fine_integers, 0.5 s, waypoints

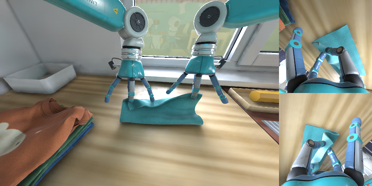R 431 -180 67, -30 3 -95, -85 45 28, 0, tips 0 -7 120, 83 0 119, 0 4 119, -83 0 119. L 428 31 57, -30 5 -95, 94 17 -28, 1, tips 0 8 121, 75 0 122, 0 -6 120, -75 0 122. Base. Head 0 35. Camera 166 0 268, 82 0 -58, 0 -100 0
43076,-17953,6722,15105,-24573,-2697,0,0,-726,12017,8271,0,11901,0,441,11904,-8348,0,11854,42842,3093,5704,-18594,-21906,2302,79,0,824,12094,7546,0,12172,0,-595,11959,-7534,0,12201,0,0,0,16,6118

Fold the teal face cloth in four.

45214,-18001,4276,14656,-24200,-3273,0,0,541,11185,8512,0,11754,0,-1400,10558,-8450,0,11817,44443,3047,3742,-17671,-21862,2614,0,0,-394,11322,7577,0,12179,0,987,10927,-7572,0,12164,0,0,0,16,6144
